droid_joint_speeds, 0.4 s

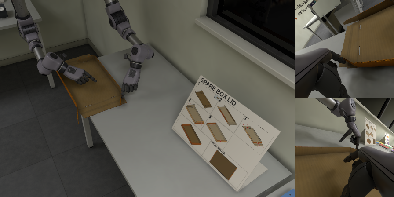R joints -14 -3 91 -128 54 120, 361 -20 780, 1 38 -92, 76 59 26, 70, tips 15 -11 122, 26 105 125, 5 44 74, -11 40 66, -27 38 60. L joints 24 8 58 -141 67 110, 553 164 778, -3 6 -100, -55 83 7, 71, tips 15 12 123, 26 -104 124, 5 -43 75, -11 -40 66, -27 -37 60. Torso joints 499. Camera 1669 -353 1786, -66 37 -66, 49 87 0

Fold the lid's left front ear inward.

[0.00, 0.00, 0.00, 0.00, 0.00, 0.00, 0.43, 0.000, 0.000, 0.000, 0.000, 0.000, 0.000, 0.000, 0.000, 0.000, 0.000, 0.000, 0.000, 0.000, 0.000, 0.000, -0.39, -0.14, 0.59, -0.19, 0.11, 0.21, 0.26, 0.000, 0.000, 0.000, 0.000, 0.000, 0.000, 0.000, 0.000, 0.000, 0.000, 0.000, 0.000, 0.000, 0.000, 0.000, 0.000]
